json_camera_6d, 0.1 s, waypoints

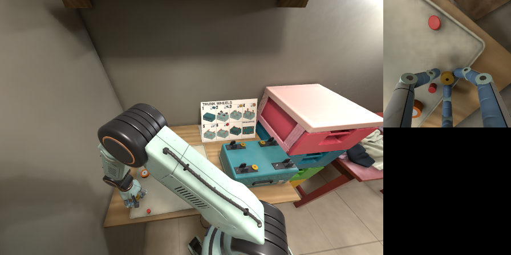R -291 369 678, 1 73 69, -98 12 -12, 33, tips 0 -24 147, 22 12 147, -21 13 146. Base. Camera 757, 0 -72 -69
{"arm": {"position": [-0.291, 0.369, 0.678], "rotation": [0.173, 0.677, -0.715, -0.985, 0.123, -0.122], "gripper": 0.033, "thumb": [0.000, -0.024, 0.147], "index": [0.022, 0.012, 0.147], "middle": [-0.021, 0.013, 0.146]}, "base": [0.000, 0.000, 0.000]}

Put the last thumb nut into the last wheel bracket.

{"arm": {"position": [-0.291, 0.369, 0.677], "rotation": [0.163, 0.678, -0.717, -0.987, 0.119, -0.112], "gripper": 0.024, "thumb": [0.000, -0.020, 0.147], "index": [0.018, 0.010, 0.147], "middle": [-0.018, 0.011, 0.147]}, "base": [-0.001, 0.000, 0.000]}
